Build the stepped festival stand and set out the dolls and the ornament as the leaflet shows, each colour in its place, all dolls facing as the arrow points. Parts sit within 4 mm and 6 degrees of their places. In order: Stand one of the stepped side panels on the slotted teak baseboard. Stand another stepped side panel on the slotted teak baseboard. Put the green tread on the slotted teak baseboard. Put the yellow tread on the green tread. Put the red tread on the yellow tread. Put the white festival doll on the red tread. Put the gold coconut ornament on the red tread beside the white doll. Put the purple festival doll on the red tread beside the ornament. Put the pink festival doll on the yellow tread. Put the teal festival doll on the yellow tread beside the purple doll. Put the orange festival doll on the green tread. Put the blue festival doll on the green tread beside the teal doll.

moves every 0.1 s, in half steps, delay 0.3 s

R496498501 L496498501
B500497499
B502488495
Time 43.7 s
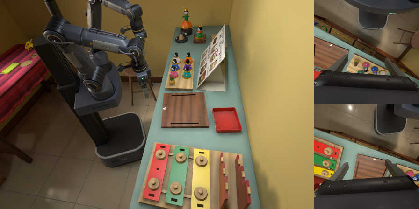C547 R468655421500600500476500597110e394572428 L461648504500600500475500597110e400574552

L498500500 B503477489
R501502496 L501500496 B504465484
B505455479
B506447476
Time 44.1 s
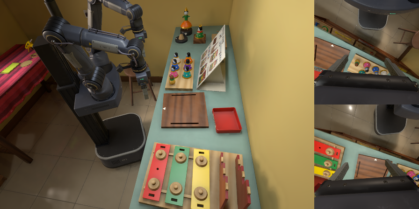C547 R469654415500600500477500597110e395572422 L463648499500600500477500597110e403574546

B507440473
B507437471
B506436470
B506436471
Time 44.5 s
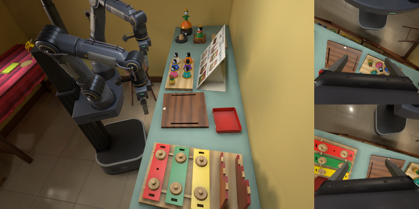C547 R470655387500600500484500599110e397572399 L470648470500600500484500599110e414574522

B507438472
B507442473
B505450477
B504459481
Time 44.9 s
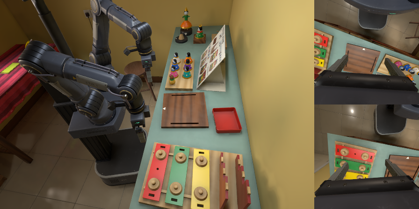C547 R469655347500600500494500600110e397572371 L477648430500600500494500600110e425574492

B504469486
B503480491
hold
hold
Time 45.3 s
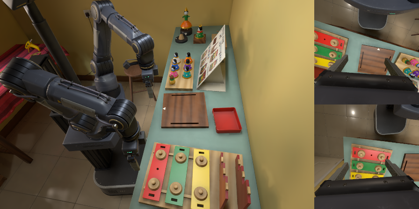C547 R466655328500600500499500600110e395572352 L478648411500600501499499600110e430574471

hold
hold
hold
hold
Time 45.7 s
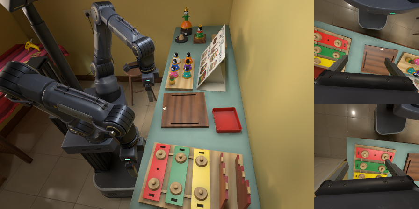C547 R466654326500600500499500600110e395572350 L479648409500600500499500600110e431574469

hold
hold
R520502495499502498488 L498500525
R545508488499504494500 L500502553
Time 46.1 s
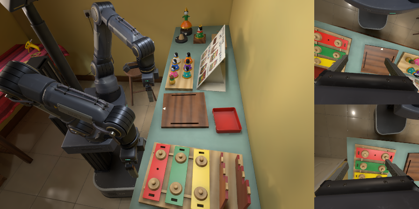C547 R466655326500600500499500600110e396572350 L479648408500600500499500600110e431574469

R570512486500506485500 L503502580
R588514480499508478500 L502502596
R595516477499510474500 L500502606
R600516474498510472500 L500502610
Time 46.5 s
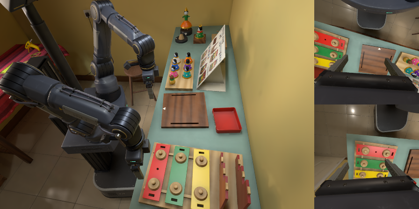C547 R476657323505600500502500600098e402573347 L479649418500600500499500600110e429572476

R600516474497510473500 L501504607
R604516473496510471500 L501504609
R602514473496510471500 L502504607
R602514473496510471500 L501502609
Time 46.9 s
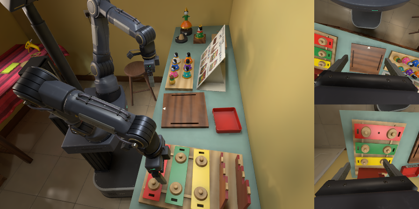C547 R497661318523597498509500600098e414576343 L480650441500600500499500600110e421571489

R602514473494508472500 L501504609
R599516472494508472500 L501504609
R598518473495508474500 L502504607
R586520476496508477500 L501502598500500500500
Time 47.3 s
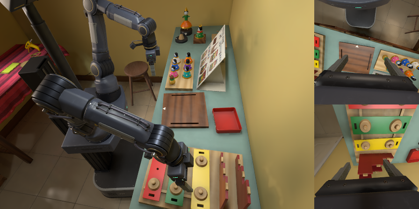C547 R519664312541591493516500599098e426581339 L480651464500600500499500600110e413571499

R567526483497506484500 L500502586
R540528491 L500502562
R518518496498502496500 L500500533
hold
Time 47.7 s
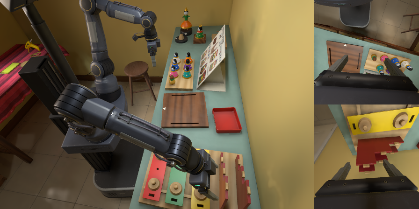C547 R539671307554583488521500598098e438588336 L481652487500600499499501600110e407572503

hold
hold
L498500501
hold
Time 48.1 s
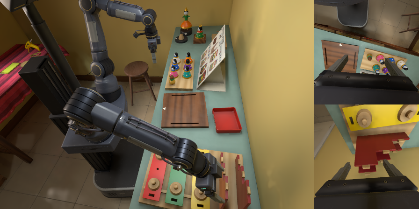C547 R541672306555583488522500598098e441590335 L481652489500600500499500600110e406572504

hold
R496496502
hold
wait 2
R506512495
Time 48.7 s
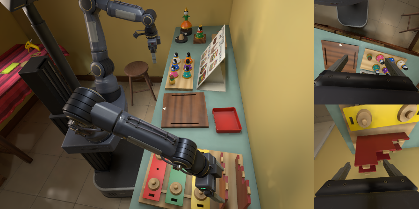C547 R540672307555582488522500598098e441589336 L481652490500600500499500600110e406572504

R516528491
R523540492
R525542493
R522534495
R515524495
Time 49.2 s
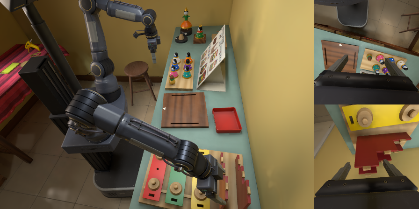C547 R543676305555583488522500598098e445593334 L481652490500600500499500600110e406572504

R506510499
hold
hold
R498498501500500500468
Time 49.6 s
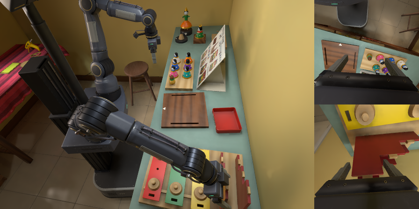C547 R547683304555583488522500598098e449598333 L481652489500600500499500600110e406572504

hold
hold
hold
hold
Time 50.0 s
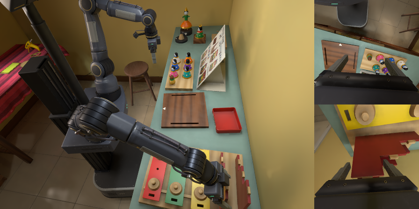C547 R547684304555583488522500598096e449598333 L481652489500600500499500600110e406572504

hold
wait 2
R498478501
R498456505
R497434523500494500500
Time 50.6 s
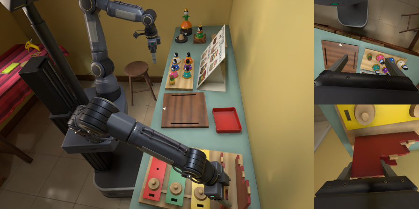C547 R547683304555583488522500598078e449598333 L481652490500600500499500600110e406572504

R497426546500486500500
R496428572500476500500
R497438594500470500500
R497452609500466500500
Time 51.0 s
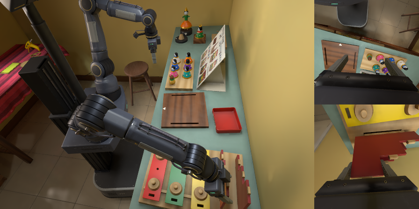C547 R547674307555583489519500598078e445593335 L481652489500600500499500600110e406572504

R495466614502464499500
R497480618502464499500
R497490618502464499500
R496496621500464500500
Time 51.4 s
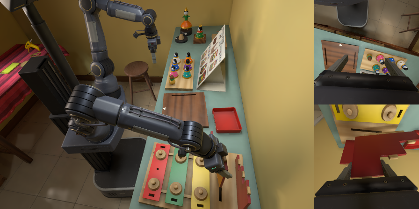C547 R547662328556583502496501600078e440587339 L481652490500600500499500600110e406572504

R495498619500466500500
R495500619502466499500
R496498616502466499500
R496496616500466500500
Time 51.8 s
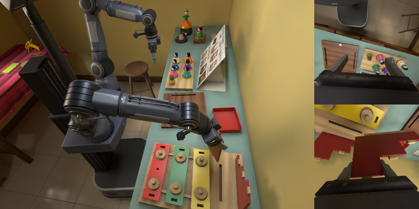C547 R546661353554583516470501595078e441586341 L481652490500600500499500600110e406572504

R496496621500466500500
R493498615503468501500
R491500616503466501500e538520516
R493502615500466500500e542524520
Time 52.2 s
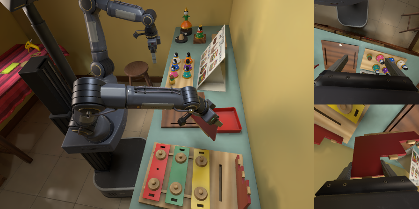C547 R545661382547583531444501583078e446587345 L481652490500600500499500600110e406572504

R495504619500466500500
R494508617502466499500
R493512615502466499500
R491514612500466500500
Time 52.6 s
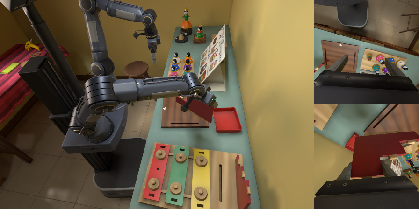C547 R544661404538583541427500568078e454592350 L481652490500600500499500600110e406572504

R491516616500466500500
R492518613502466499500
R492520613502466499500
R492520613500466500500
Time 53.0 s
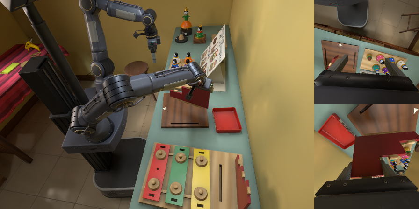C547 R543665430526583549412500547078e465599360 L481652490500600500499500600110e406572504

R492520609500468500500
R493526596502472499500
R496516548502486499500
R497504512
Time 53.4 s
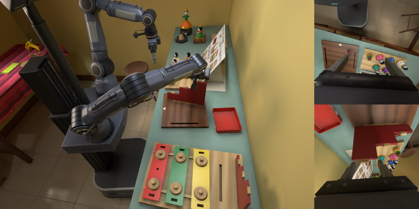C547 R542669455513583554403500523066e475610376 L481652490500600500499500600110e406572504

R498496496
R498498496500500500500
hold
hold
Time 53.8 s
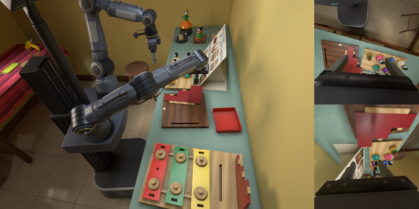C547 R541672464507583556401500513066e477614382 L481652490500600500499500600110e406572504

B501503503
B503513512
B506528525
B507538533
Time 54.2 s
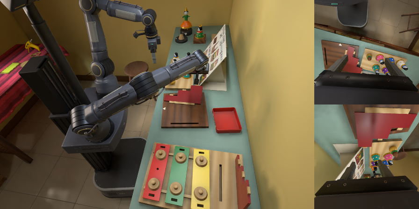C547 R541672464507583556401500513066e477615383 L481652490500600500499500600110e406572504

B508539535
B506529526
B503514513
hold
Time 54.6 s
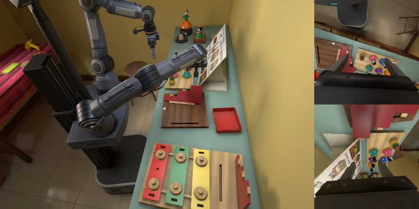C547 R540672489503583556400500505066e483615405 L478652510500600500491500600110e402572520

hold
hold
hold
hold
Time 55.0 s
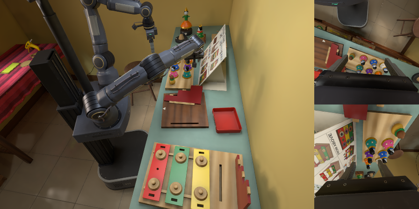C547 R539672499501583556400500502066e484614410 L476652517500600500488500599110e400572524

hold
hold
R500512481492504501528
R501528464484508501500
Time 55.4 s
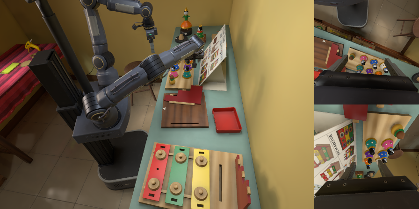C547 R539672500501583556400500502066e484615410 L476652518500600500488500599110e400572524

R502538455475512500500
R502542449469514502500
R504542446467512502500
R503544444467512502500
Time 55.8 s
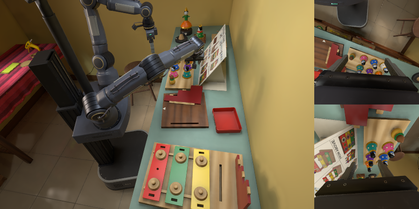C547 R539676495503587549400500506069e483613411 L476652518500600500488500599110e400572524

R504546446468514504500
R504546446466514505500
R505546450468512504500
R506546460472510505500
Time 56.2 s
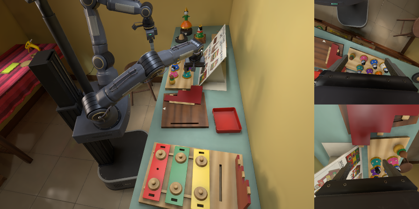C547 R541686483505596526401501516094e482613416 L476652518500600500488500599110e400572524

R506548473480506504500
R502546487
R499528496498500501500
hold
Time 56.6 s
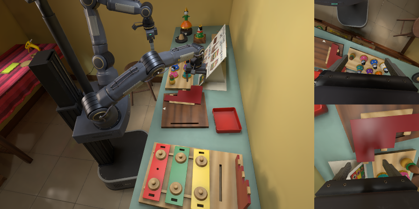C547 R542697474503600504403501524094e483620422 L476652518500600500488500599110e400572524

hold
hold
R499514498
R500530500
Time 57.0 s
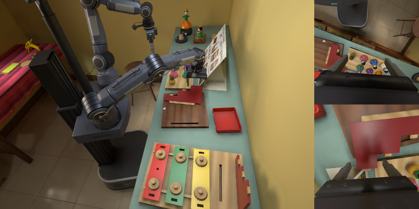C547 R543702473502600502403501525094e484622423 L476652518500600500488500599110e400572524

R500540500
R499538498
R497532499
R497522499
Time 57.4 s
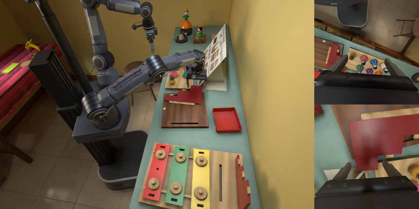C547 R543708474502600502403501524094e485625424 L476652518500600500488500599110e400572524

R497510499
R499502498
hold
R497498499500500500472
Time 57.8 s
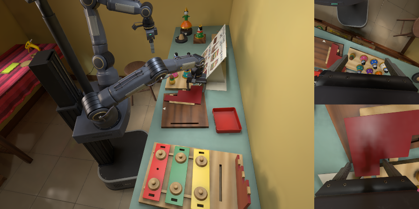C547 R543713474502600502403501524094e486627424 L476652518500600500488500599110e400572524

hold
hold
hold
hold
hold
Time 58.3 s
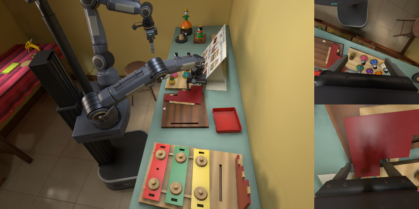C547 R543713474502600502403501524079e486628425 L476652518500600500488500599110e400572524

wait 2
R496488489
R494474481502500499500
R493458477510500497500
R493450477520498496500
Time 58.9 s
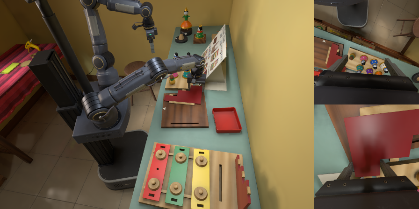C547 R543713474502600502403501524077e486626424 L476652518500600500488500599110e400572524

R495454485528496495500
R496462495534496493500
R498464501535496493500
R498464501537496492500
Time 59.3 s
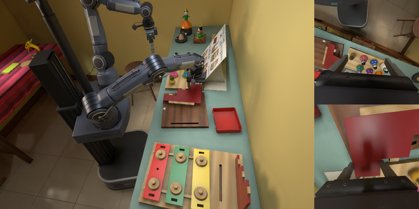C547 R542705469505599512403502524077e485616412 L476652518500600500488500599110e400572524

R497462499538496494500
R497462499536494495500
R499462498538494494500
R497464499538496494500
